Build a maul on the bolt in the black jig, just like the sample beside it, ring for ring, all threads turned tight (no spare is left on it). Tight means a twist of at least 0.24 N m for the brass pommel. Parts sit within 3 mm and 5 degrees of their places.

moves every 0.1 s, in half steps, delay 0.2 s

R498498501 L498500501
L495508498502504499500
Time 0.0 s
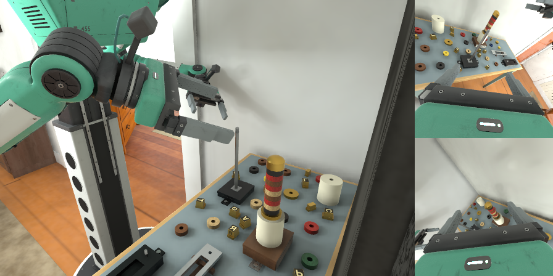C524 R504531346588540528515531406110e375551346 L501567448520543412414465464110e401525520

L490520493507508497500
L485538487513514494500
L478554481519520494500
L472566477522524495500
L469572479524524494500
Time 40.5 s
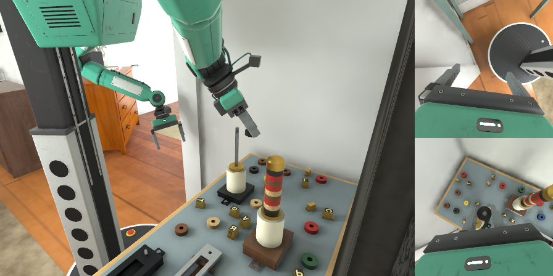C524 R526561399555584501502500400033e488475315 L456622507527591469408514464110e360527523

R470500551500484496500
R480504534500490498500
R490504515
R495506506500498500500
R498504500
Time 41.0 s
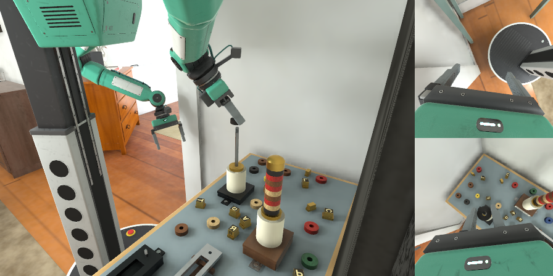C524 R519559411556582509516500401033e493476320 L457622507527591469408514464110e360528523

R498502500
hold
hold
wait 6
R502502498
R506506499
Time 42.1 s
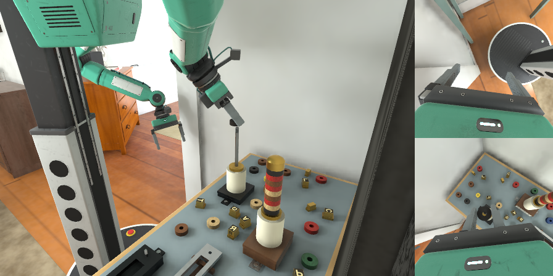C524 R518560411556582510517500401033e493477321 L456622507527591469408514464110e360528523

R504508500
R500508502
R498510500
R498508500
R498504500
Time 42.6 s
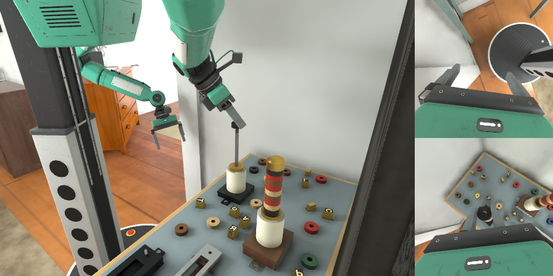C524 R520562411556582510517500401033e493478321 L456622507527591469408514464110e360528523

hold
hold
hold
R494504499501500490500
R490510499502500484500
R490516499501500488500
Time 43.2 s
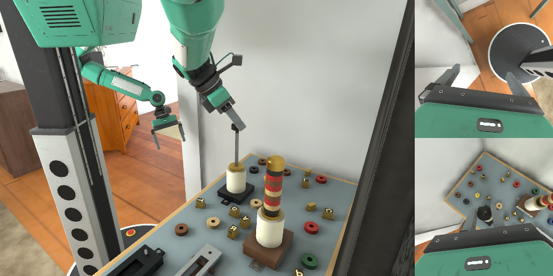C524 R520563411557582510517500401033e493479321 L456622507527591469408514464110e360528523

R496524500
R502540502499500508500
R504554502498500516500
R504568500499500512500
R500576500e502536520
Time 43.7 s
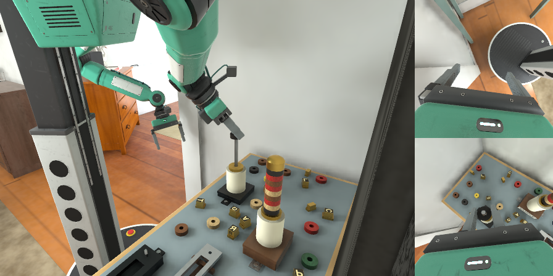C524 R519571411559580510517500401033e492485322 L456622507527591469408514464110e360528523

R498580500
R498576500
R496552500
R498524498
R498508500
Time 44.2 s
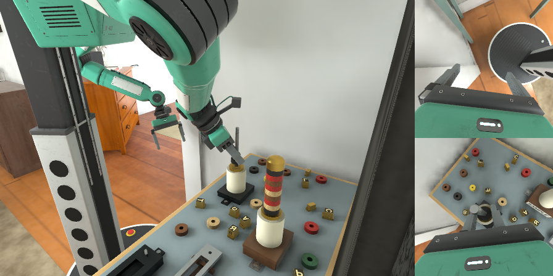C524 R519591411556582510517500401033e492495327 L456622507527591469408514464110e360528523

hold
hold
hold
R498500500500500500512
hold
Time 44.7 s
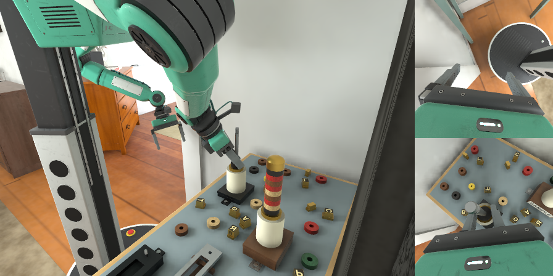C524 R519592411557582510517500401033e491497327 L456622507527591469408514464110e360528523

hold
hold
R492492499
R478484498
R463478492
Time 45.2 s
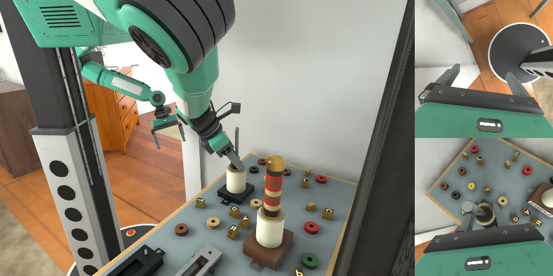C524 R519593411557582510517500401045e491497327 L457622507527591469408514464110e360528523

R447474484
R446482474500502500500
R460500463500504500500e456514461
R470520446500506500500e443520454
R470536424500510500500e437514449
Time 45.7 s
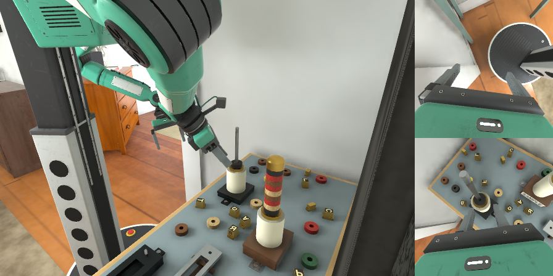C524 R510588407557582509516500401045e487496322 L456622507527591469408514464110e360527523

R469542416500512500500e437508449
R469542418500510500500e423514449
R472544427500510500500e428514458
R475546437498510500500
R481540454
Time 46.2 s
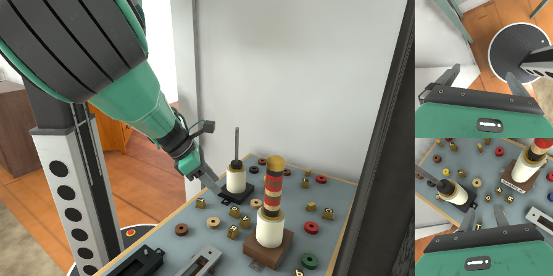C524 R502598387557582504507500400045e470500309 L456622507527591469408514464110e360528524

R489528471500504500500
R494514485
R497506494
hold
hold
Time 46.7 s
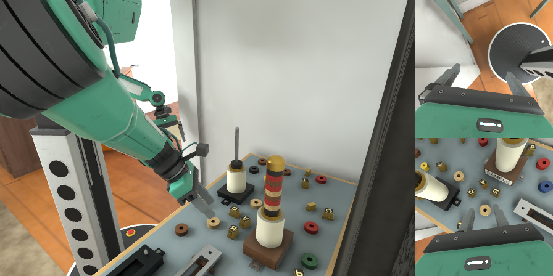C524 R498606378557582502502500400045e462502305 L456622507527591469408514464110e360527523

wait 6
R504510502
R510524503
R512540503
R510546503
R504538500500500498500
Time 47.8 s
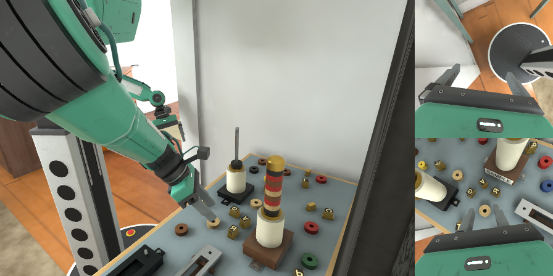C524 R499609378557582501502500400045e462504306 L456622507527591469408514464110e360527523

R500522500500500496500
R498508500498500496500
R498502502498500498460
R498500502500500502460
R498498502500500504463
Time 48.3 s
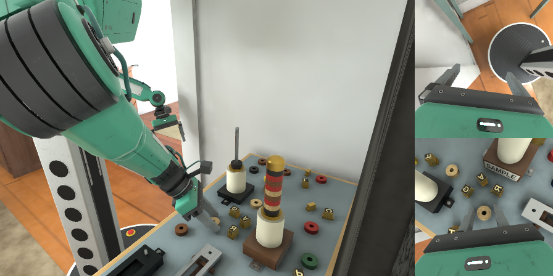C524 R501617378559581501502500400045e462509309 L456622507527591469408514464110e360527523

hold
hold
hold
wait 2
R500484500
R500464500
